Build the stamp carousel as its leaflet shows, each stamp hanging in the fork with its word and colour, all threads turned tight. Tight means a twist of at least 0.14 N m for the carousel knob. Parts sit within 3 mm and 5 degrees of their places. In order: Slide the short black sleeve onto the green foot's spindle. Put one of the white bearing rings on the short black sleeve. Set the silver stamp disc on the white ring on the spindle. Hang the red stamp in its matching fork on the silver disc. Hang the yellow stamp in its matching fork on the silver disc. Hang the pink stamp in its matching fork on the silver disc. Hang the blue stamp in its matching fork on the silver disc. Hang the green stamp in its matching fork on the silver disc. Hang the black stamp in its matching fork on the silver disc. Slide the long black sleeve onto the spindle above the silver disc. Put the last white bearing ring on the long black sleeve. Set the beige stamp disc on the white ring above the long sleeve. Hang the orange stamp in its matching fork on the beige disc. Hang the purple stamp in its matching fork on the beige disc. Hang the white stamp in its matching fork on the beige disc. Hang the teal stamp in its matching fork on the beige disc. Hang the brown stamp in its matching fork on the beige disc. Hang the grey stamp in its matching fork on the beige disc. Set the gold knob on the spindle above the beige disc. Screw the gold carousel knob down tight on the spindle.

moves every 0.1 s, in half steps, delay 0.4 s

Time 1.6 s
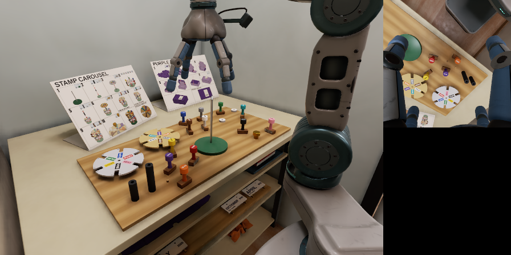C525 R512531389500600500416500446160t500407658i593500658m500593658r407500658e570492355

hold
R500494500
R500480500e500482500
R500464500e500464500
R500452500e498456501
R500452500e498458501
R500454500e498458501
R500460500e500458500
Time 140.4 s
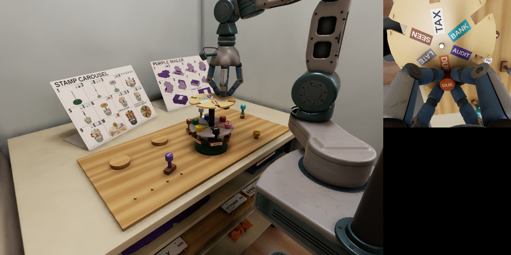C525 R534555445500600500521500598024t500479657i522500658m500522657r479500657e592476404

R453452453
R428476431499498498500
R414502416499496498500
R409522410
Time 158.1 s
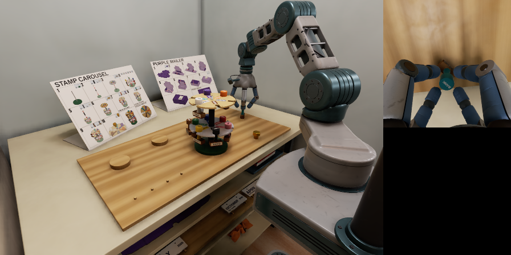C525 R568592508500600500521500598038t500471657i528500657m500529658r471500657e588496446

Rt500504500i495500500m500494500r505500500
Rt500504500i495500500m500494500r505500500
Rt500504500i495500500m500494500r505500500
Rt500504500i495500500m500494500r505500500
Rt500501500i498500499m500497499r502500499
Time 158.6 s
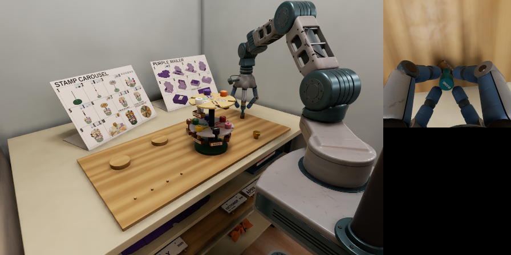C525 R568592508500600500521500598033t500473657i526500657m500526658r474500658e588496446

R499496498t500504498i492500496m500491495r508500496
R497478497t500509495i485500492m500484491r515500492
R488456491t500512494i482500490m500481489r519500490
R463440475t500511495m500482490r518500491
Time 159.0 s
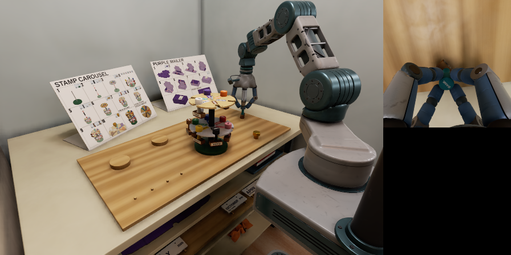C525 R568592508500600500521500598023t500478658i521500658m500520659r479500658e588496446

R437436455i483500491
R419442440499502498500e475474456
R410452435499504498500
R410460435
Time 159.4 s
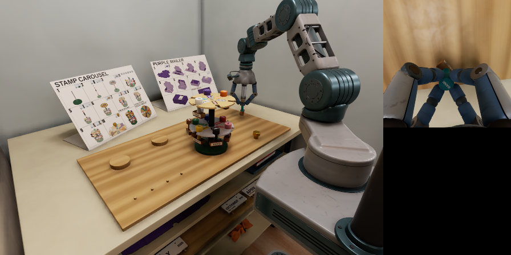C525 R567587507500600500522500598020t500479657i519500657m500518657r480500657e588494444

R405464433498502501500
R405464433
R405462433498502501500
R405464433500502500500
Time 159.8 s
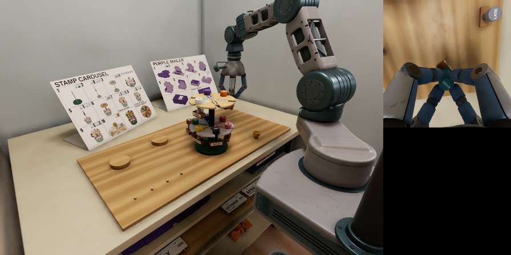C525 R548573494500600501523499597020t500479657i519500657m500518657r480500657e583488435

R405464433500502500500
R407464432
R409462431498502501500
R411464426500504500500
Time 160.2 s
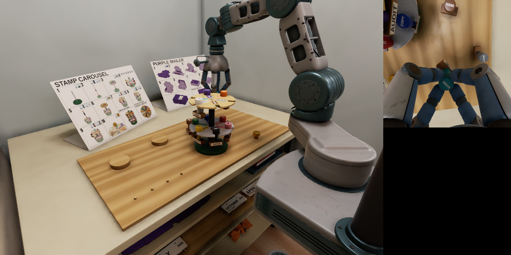C525 R527565480500600500525500597020t500479657i519500657m500518657r480500657e574484427

R418468421
R437474416e477498472
R463484416498502501500
R496496436
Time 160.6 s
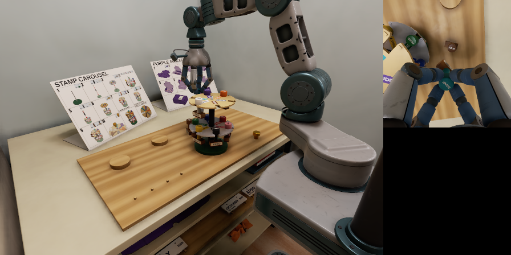C525 R507557465500600500526500596020t500479657i519500657m500518657r480500657e564483421

R517506460
R517506483
R509502497
hold
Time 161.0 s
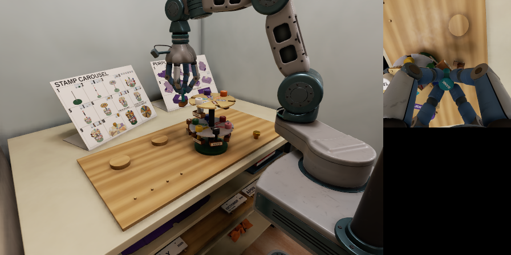C525 R495553447500600500528500596020t500479657i519500657m500518657r480500657e559482414

hold
R512500498501494502500
R526500495501490502500
R535500491
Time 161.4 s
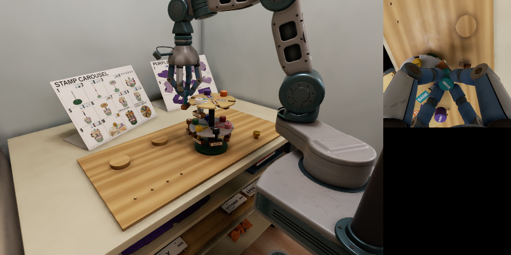C525 R498554443500600500528500596020t500479657i519500657m500518657r480500657e562481412

R534500490
R526504490
R519508493
R509506497
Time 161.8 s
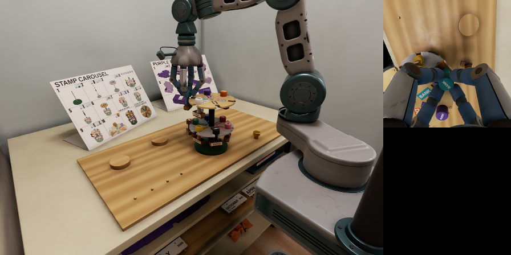C525 R501554443499600500524500597020t500479657i519500657m500518657r480500657e565480411

hold
hold
R501500502500498500500t500508496i488499494m500487493r513499493
Rt500503499i496500498m500495498r505500498
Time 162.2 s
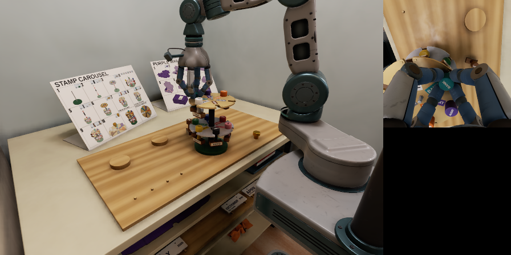C525 R507555441499600500524500597020t500479657i519500657m500518657r480500657e571478409

Rt500499500i501500500m500501500r499500500
Rt500497500i503500500m500503500r497500500
Rt500495500i505500500m500505500r495500500
R500496500t500493500i507500500m500509500r493500500
R500476500t500496500m500507500
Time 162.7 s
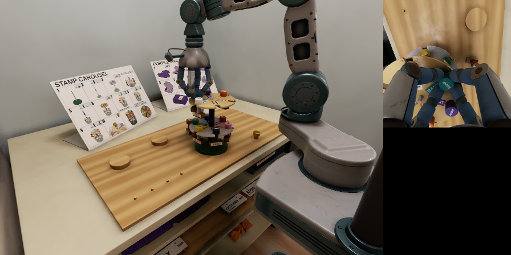C525 R507555441499600500523500597022t500478657i520500657m500519658r479500657e572478409

R499456503r497500500
R493452515500492500500
R486460533500482500500t500500501
R476492556499470498500
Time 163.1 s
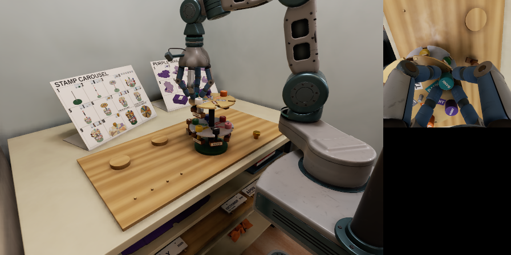C525 R507554441499600500523500597035t500472657i526500657m500526658r473500657e572478409

R468526576499462498500
R466558583502456499500
R469578579502454499500
R477590570502456499500
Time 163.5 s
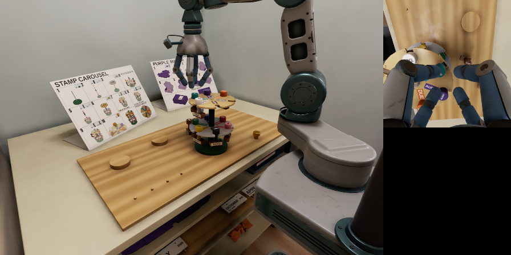C525 R506545444499600500517500599038t500471657i528500657m500528658r472500657e570479410

R481594560501458502500
R498590535501466502500
R511580507503478501500
R517560483503488501500
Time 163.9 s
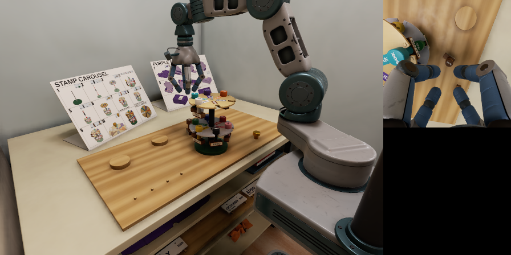C525 R498558463501600499481501598038t500471658i528500657m500529658r472500657e558485421

R519540476
R513520484e516500496
hold
hold
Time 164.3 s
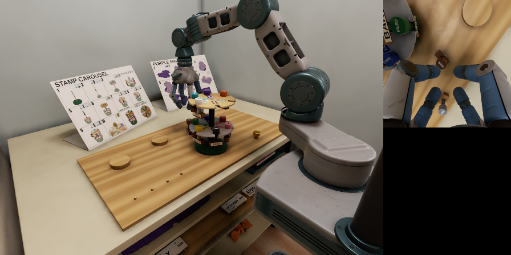C525 R498577468500600500460501592038t500471658i528500657m500529658r472500657e553491427

hold
hold
R500500500
R500504500500512500500
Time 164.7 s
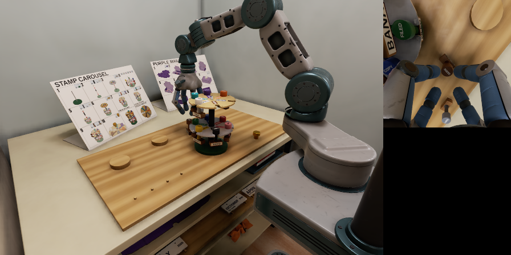C525 R501580466500600500459500591038t500471658i528500657m500529658r472500657e556491426

R499512498500532500500
R499522498500540500500
R500534500500538500500
R501540502500528500500
R500542500500514500500
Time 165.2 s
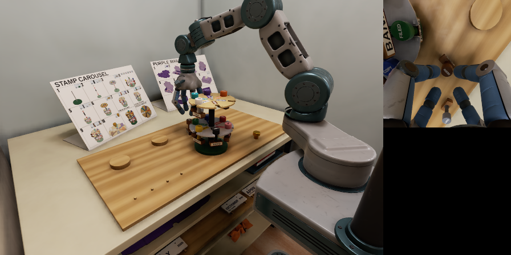C525 R501581466500600500461500592038t500471658i528500657m500529658r472500657e556491426

R500532500
R500516500
hold
hold
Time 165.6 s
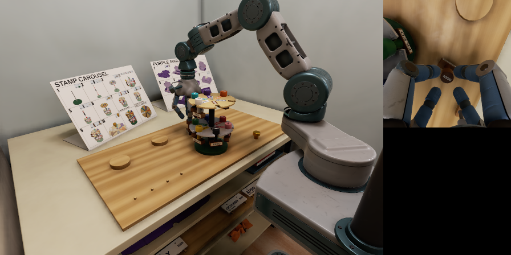C525 R501588466500600500489500599038t500471658i528500657m500529658r472500657e554492427

Rt500506500i495500500m500495500r505500500
hold
Rt500506500m500495500r505500500
R500500500500498500500t500506500i495500500m500495500r505500500
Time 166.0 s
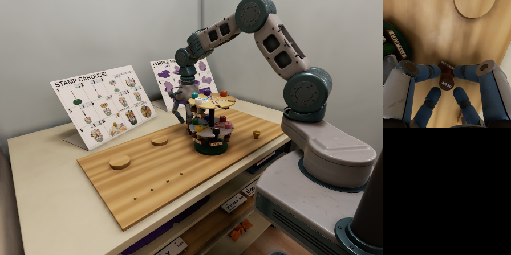C525 R500592466500600500490500600038t500471658i528500657m500529658r472500657e552493428

Rt500506500i495500500m500495500r505500500
Rt500506499i495500500m500495500r505500500
Rt500501499i495500500m500500499r500500499
R500498500t500506497i494500497m500492496r507500497
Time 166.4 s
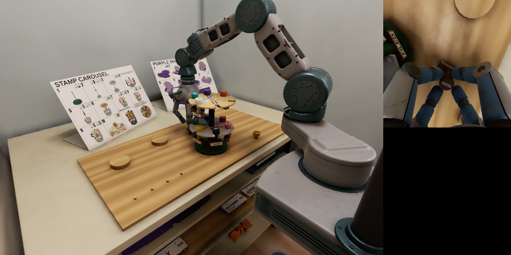C525 R500592466500600500490500599026t500478658i524500657m500524658r477500657e552493428

R497478499t500511494i488500493m500485492r514500493
R490454495t500511495m500485493
R469432484500494500500
R451418471500486500500t500509496
